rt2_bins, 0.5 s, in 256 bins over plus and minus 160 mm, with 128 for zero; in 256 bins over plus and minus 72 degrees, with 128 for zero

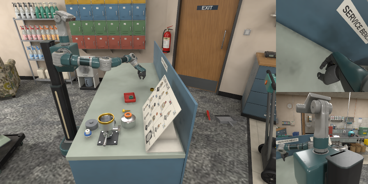R 693 83 67, -1 -6 -100, 96 -28 1, 4, tips 15 33 124, 16 60 125, 6 44 74, -10 40 66, -22 40 59. Base. Camera 661 -1326 648, 0 89 -46, 100 0 -1

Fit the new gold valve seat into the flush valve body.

0 171 52 122 133 127 129 246 128 128 128 128 128 128 128 128 128 128 128 128 128 128 128 128 128 128
